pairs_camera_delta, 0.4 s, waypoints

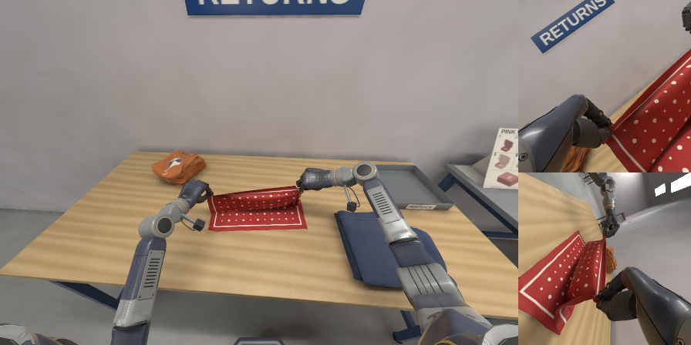R 175 63 707, -25 30 92, -96 -18 -20, 0, tips 17 42 124, 24 49 125, 6 47 126, -10 43 56, -22 42 51. L -198 84 685, 20 20 96, -23 96 -15, 0, tips 15 -42 124, 24 -48 125, 6 -46 125, -10 -43 56, -22 -42 51. Base. Head 0 40. Camera 1465, 0 -76 -65

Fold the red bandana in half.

R: position x=-3 y=-37 z=+13 rotation rx=+0.1 ry=+3.8 rz=+8.0 grip=+1 thumb thumb_x=+4 thumb_y=+39 thumb_z=-24 index index_x=-8 index_y=-21 index_z=-11 middle middle_x=-3 middle_y=-21 middle_z=-15 ring ring_x=+0 ring_y=+0 ring_z=+0 little little_x=+0 little_y=+0 little_z=+0 | L: position x=-4 y=-38 z=+12 rotation rx=-1.2 ry=-0.3 rz=+0.5 thumb thumb_x=+5 thumb_y=-39 thumb_z=-24 index index_x=-8 index_y=+20 index_z=-10 middle middle_x=-3 middle_y=+19 middle_z=-13 ring ring_x=-1 ring_y=+0 ring_z=+0 little little_x=+1 little_y=+1 little_z=+0 | base forward=+0 left=+0 turn_left=+0.0
